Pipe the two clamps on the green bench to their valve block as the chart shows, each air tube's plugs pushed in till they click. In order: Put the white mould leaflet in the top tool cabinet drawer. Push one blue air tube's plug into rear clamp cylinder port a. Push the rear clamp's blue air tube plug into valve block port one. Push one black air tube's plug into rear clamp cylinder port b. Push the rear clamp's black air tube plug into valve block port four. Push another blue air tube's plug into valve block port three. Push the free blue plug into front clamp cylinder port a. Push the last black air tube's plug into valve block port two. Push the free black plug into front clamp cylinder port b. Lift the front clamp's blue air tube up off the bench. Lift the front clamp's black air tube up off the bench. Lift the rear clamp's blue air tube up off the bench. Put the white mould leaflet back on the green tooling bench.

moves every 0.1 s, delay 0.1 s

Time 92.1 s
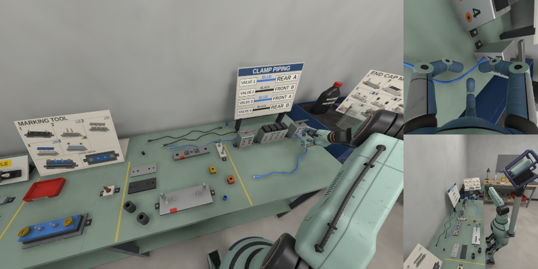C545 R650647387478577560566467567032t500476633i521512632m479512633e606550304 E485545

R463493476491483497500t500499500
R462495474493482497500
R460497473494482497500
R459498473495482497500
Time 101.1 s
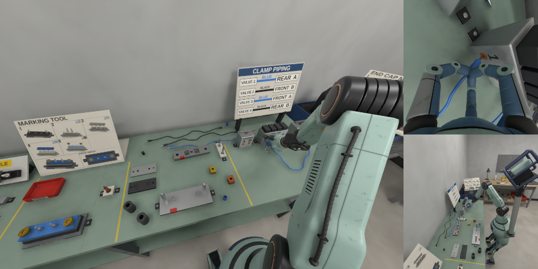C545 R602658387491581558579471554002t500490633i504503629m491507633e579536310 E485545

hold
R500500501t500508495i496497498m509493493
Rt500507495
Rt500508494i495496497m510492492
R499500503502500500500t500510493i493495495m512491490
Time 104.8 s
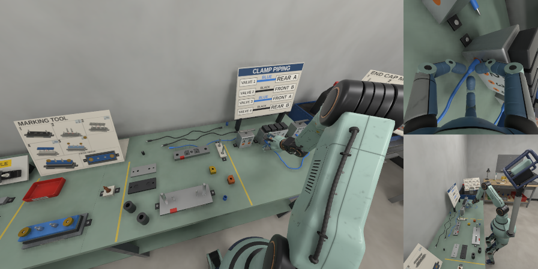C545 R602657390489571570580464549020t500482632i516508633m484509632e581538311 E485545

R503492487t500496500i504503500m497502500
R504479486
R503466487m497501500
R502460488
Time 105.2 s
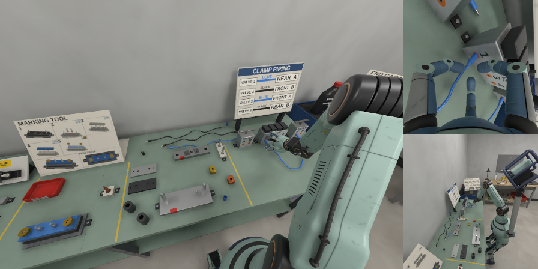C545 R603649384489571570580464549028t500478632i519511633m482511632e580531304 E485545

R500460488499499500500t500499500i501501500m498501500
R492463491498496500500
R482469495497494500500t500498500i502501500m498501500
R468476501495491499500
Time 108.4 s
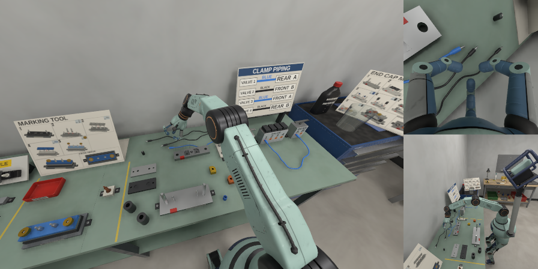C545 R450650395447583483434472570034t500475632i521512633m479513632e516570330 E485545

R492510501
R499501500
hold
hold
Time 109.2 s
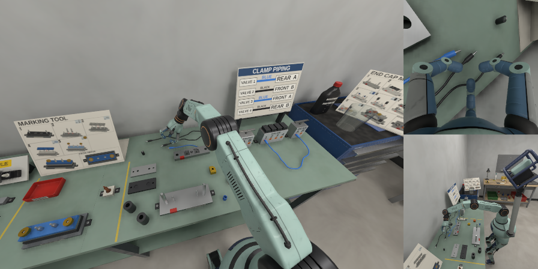C545 R445656394447583481432472567030t500477632i520512632m480512632e513577330 E485545

R481515493500499500500t500503499i495497498m504497498
R488516495t500500501i500500501m500500501
R495516499t500503499i496498498m505497498
R498510505t500500501i500500501m500500501
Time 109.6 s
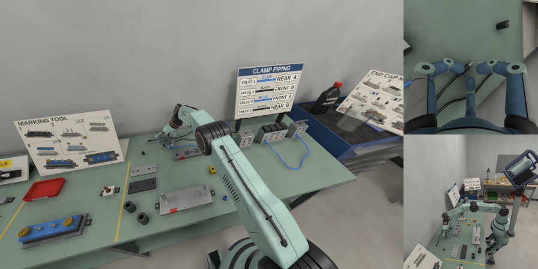C545 R439662392448583481431472567025t500479632i517510631m483510631e510582330 E485545

R497503510t500504498i495497498m505497498
R496502513t500506497i492495496m508496496
R495502513t500499501i502501502m498501502
R497501508e499556501
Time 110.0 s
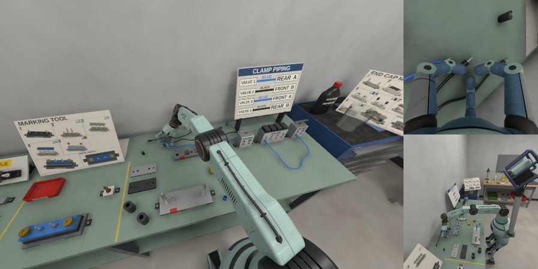C545 R438663396448583480431472567013t500484630i511507629m488507629e509598332 E485545

Rt500496503e499533500
hold
hold
hold
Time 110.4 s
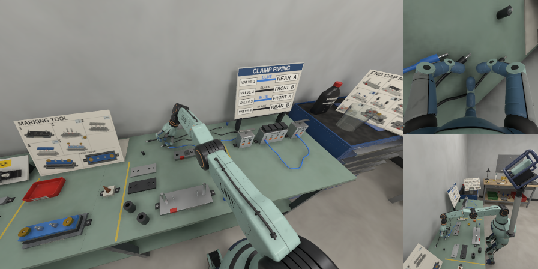C545 R437663397448583481431472567024t500480632i517510633m482510633e509606332 E485545

hold
Rt500499501
Rt500503501i497498500m503498500
Rt500505501i496498500m504498500
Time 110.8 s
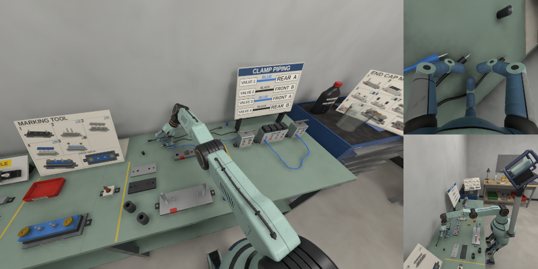C545 R437663397448583481431472567024t500480632i517510633m482510633e509606332 E485545

R500502500i496498500m505498500e499493502
Rt500504500i496498500m505498500e500493502
R499502501t500503501i496497500m505497500
Rt500504500i496497500m504497500
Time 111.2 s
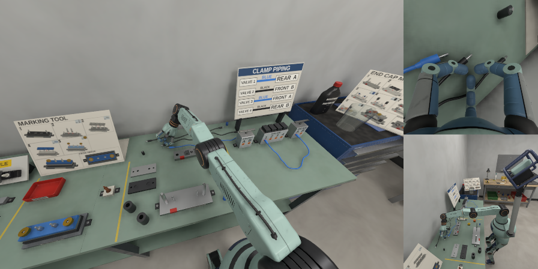C545 R438663397448583480431472567013t500487632i513508633m488508633e509604332 E485545

Rt500503501i496497500m504497500
Rt500504501i495498500m505497500
R500501500t500504501i495498500m505497500
Rt500504501i495498500m505497500
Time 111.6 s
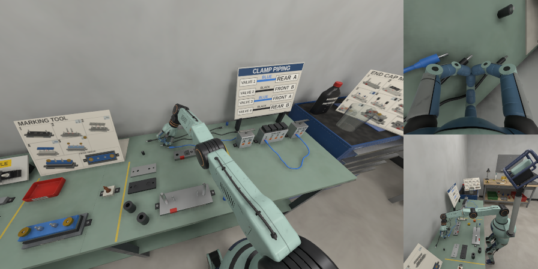C545 R437664397448583481431472567001t500492633i508505633m493504633e509604332 E485545

R500500500t500501499i498499498m502499498
R499496500t500504497i494496495m506496495
R499490500t500506496i492495494m509495493
R500482500t500504498i495497497m505497497
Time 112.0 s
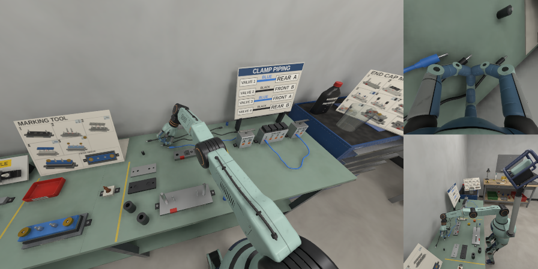C545 R437662397448583480431472567000t500493632i507504633m494504633e509601332 E485545

R500477500t500503499
R500484500
R500494500
Rt500502498
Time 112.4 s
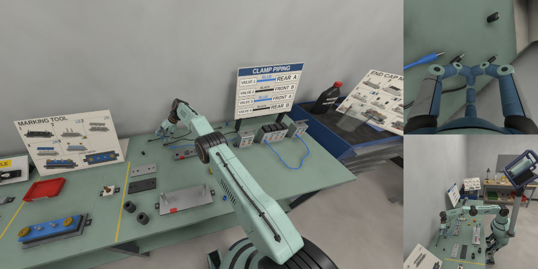C545 R437655397448583481431472567000t500493633i507504633m494504634e509595332 E485545

Ri496498497
Rm504498497
R501500500500503501500t500499499i499499498m501500498
R503501497500506500500t500492500i506503499m494504499
R505500494500508500500t500486501i511506499m488507499
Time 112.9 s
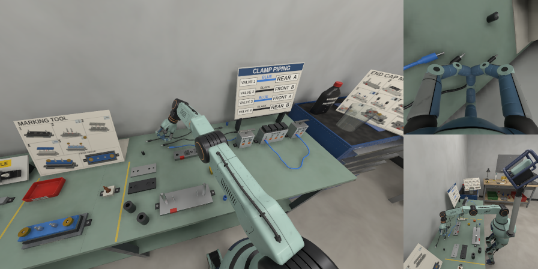C545 R438655397446583482433471569000t500492632i507504633m493504633e510586331 E485545

R506500493500508500500t500487500i511507500
R506500493500508500500m492505500
R505501493500508500500
R505501494500508500500i502501500m498500500
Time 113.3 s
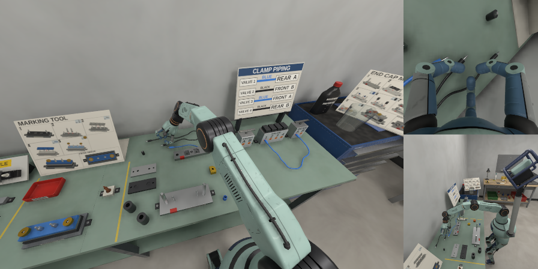C545 R440656394445582489442472576026t500478632i518511632m482511633e511572328 E485545

R505500494499508499500
R503500496499506499500
R501500498500502500500t500501500
hold
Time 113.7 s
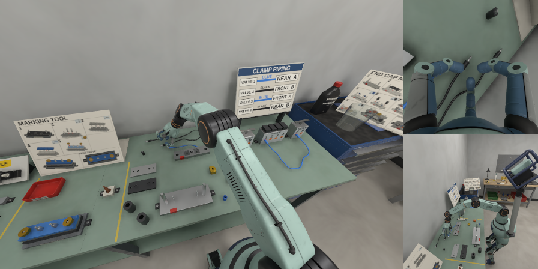C545 R441656392444583493449472582028t500478632i519511632m481510633e512566326 E485545

hold
R494506500500501500500t500501500i499499500m501500500
R488511499500503499500t500502500i497498499m503499499
R488514499500503499500t500500501i500499500m501500500
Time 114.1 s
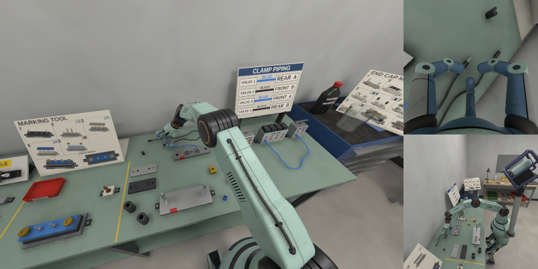C545 R440658392444583494451472582027t500479632i519511632m481510633e510568326 E485545

R491513500501502500500t500503499i496498498m504498498
R495513500t500500501i500500501m500500501
R498512501500501500500t500501500
R498507505t500499500m499501501
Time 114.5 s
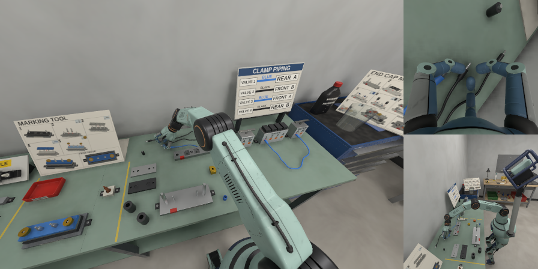C545 R437663392445583496452472583022t500481632i516509632m484509632e509571327 E485545

R497503509
R496500514
R498500516
R509501512
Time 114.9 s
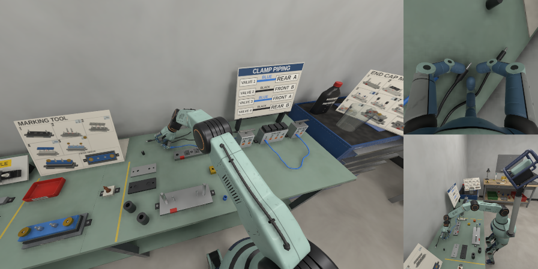C545 R435664397445583496453473584024t500480632i517510633m483510633e508579329 E485545

R520501505
R517502500
R507503498
R501504498
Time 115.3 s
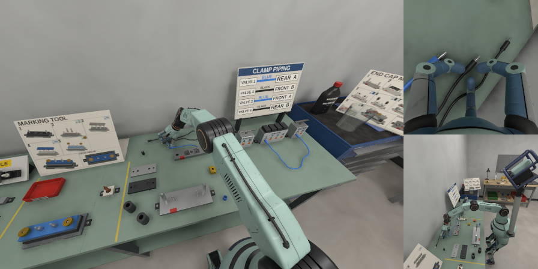C545 R441665399444583496453472584024t500480632i517510633m483510633e511577330 E485545

hold
Rt500500501
hold
hold
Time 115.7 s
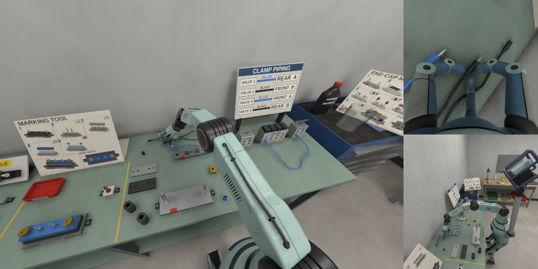C545 R441666398445583496453472584023t500480632i517510633m483510633e511577330 E485545

hold
R500501500t500505500i495497500m504497500
R500502500
Rt500505500m504497500
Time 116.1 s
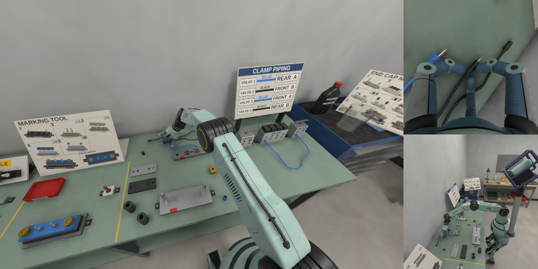C545 R441666398445583496453473584022t500481633i517510633m483510633e511577330 E485545

R499503500t500504500i495497500m505497500
Rt500504500i495497500m505498500
Rt500504500i499500500m505498500
Rt500504500m500500499
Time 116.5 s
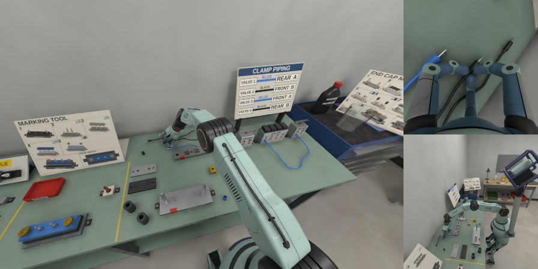C545 R441666398444583496453472584010t500488633i512506633m489507633e511577330 E485545

R500503500t500501499i496498498m503498498
Rt500503497i493496496m506496495
R499501501m506495496
R500496500t500503498
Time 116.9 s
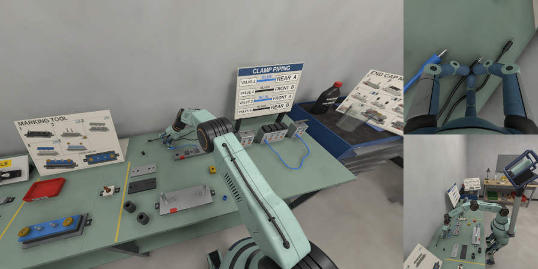C545 R441666398444583496453472584008t500489632i510506631m490507633e511577330 E485545

R500490500i495497498
R500482500t500504497i496498498m507496495
R499478500t500505497i496498498m507495495
R500485500t500506496i496498498m507495494
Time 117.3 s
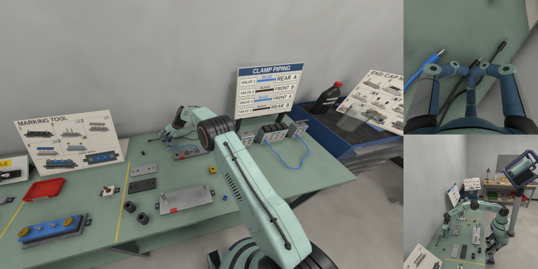C545 R441659398445583496453472584003t500489632i506503629m491506633e512573329 E485545

Rm507494494
Rm508494494
hold
R501496500500501500500
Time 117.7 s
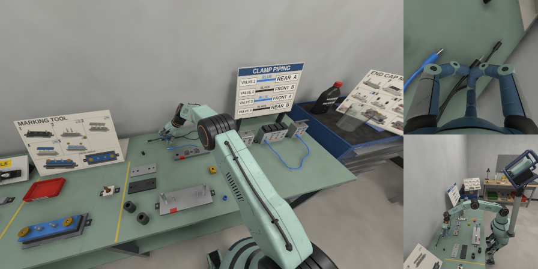C545 R441658398445583496453472584002t500489632i505503629m491506633e512572328 E485545

R510479504500507501500
R520460507500513501500
R525450508501516501500
R526450508501516501500t500506496i496498498m508494493
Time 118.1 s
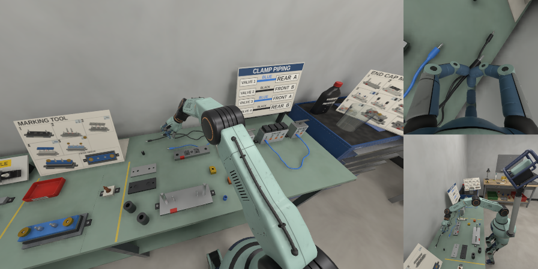C545 R447647400444582504465472589002t500489632i505503629m491506633e515563326 E485545

R525451509500516501500i497498499m508494494
R524451509500516501500i496498498m508494493
R525450509500516501500i497498499m508494494
R525451508500516500500
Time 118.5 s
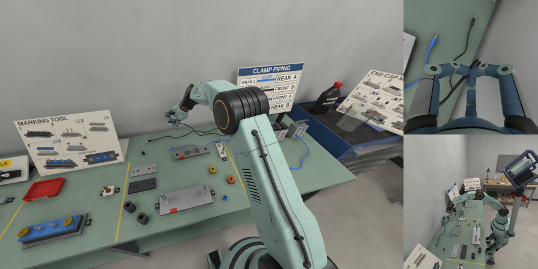C545 R458625405445581518488470595002t500489633i505503629m491506633e522545318 E485545

R525451508500516500500
R524450509501516501500t500507496i496498498m509494493
R523451509501516501500m508494493
R524450509501516501500
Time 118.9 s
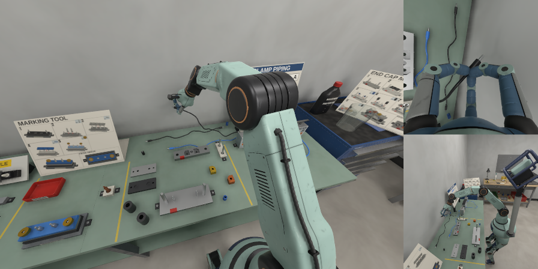C545 R469604409450581532511470595002t500489633i505503629m492506633e528534310 E485545

R524451508500516501500
R524451508500516501500
R525452508500516501500
R526455505500516500500
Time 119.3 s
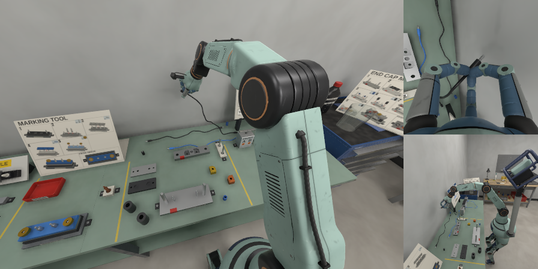C545 R481580414459580544537470588002t500490633i505503629m492507633e533526303 E485545

R528460501500516500500
R530466496500516500500m509493493
R533473490499516500500
R535480485498515500500
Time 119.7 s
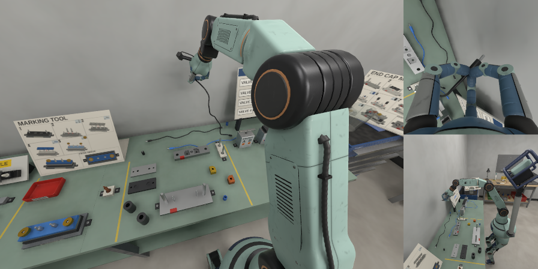C545 R494565412470580553557470577002t500490633i505503629m492507634e537521296 E485545

R539487479498515500500
R541493474498515499500t500508495i495497497m510492492
R543497470497515499500t500509494i494496496m511492490
R544500469496515499500i493496496m512491490
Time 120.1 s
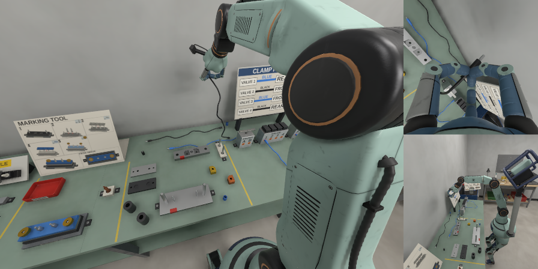C545 R512561402483581556572472563002t500490633i505503629m492507634e542513282 E485545

R545502468496515499500
R546502468496515499500
R545502469496515499500
R546501471496515499500
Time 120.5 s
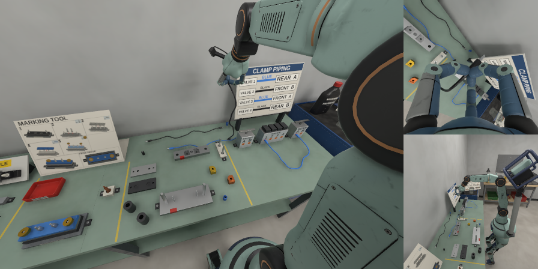C545 R530561390494584554583474549001t500490633i505502629m492506634e545509271 E485545

R547501476496515499500
R549501480497515499500
R550501486497514499500
R552501490498514499500
